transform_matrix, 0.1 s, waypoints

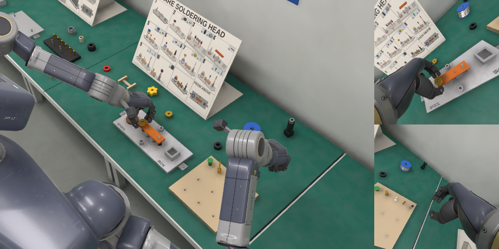R 478 -395 192, 0 0 -100, 97 -26 0, 30, tips 15 24 124, 24 69 125, 6 69 125, -10 40 66, -22 39 59. L 538 55 57, -1 0 -100, -96 29 1, 30, tips 15 -24 124, 24 -69 125, 6 -69 125, -10 -41 66, -21 -39 59. Base. Camera -175 -587 1097, 56 37 -74, 54 -84 0
right matrix: 0.259 0.966 -0.003 0.478 0.966 -0.259 0.002 -0.395 0.001 -0.004 -1.000 0.192; gripper: 0.030; thumb: 0.015 0.024 0.124; index: 0.024 0.069 0.125; middle: 0.006 0.069 0.125; ring: -0.010 0.040 0.066; little: -0.022 0.039 0.059
left matrix: -0.288 -0.957 -0.012 0.538 -0.958 0.288 0.000 0.055 0.003 0.011 -1.000 0.057; gripper: 0.030; thumb: 0.015 -0.024 0.124; index: 0.024 -0.069 0.125; middle: 0.006 -0.069 0.125; ring: -0.010 -0.041 0.066; little: -0.021 -0.039 0.059
base: 0.000 0.000 0.000

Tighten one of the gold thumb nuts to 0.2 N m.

right matrix: 0.260 0.965 -0.003 0.478 0.965 -0.260 -0.002 -0.395 -0.003 -0.003 -1.000 0.192; thumb: 0.014 0.024 0.124; index: 0.024 0.070 0.125; middle: 0.006 0.070 0.125; ring: -0.010 0.039 0.066
left matrix: 0.493 -0.870 -0.006 0.539 -0.870 -0.493 -0.002 0.055 -0.002 0.007 -1.000 0.058; gripper: 0.031; index: 0.024 -0.068 0.125; ring: -0.010 -0.041 0.064
base: 0.001 -0.001 0.001
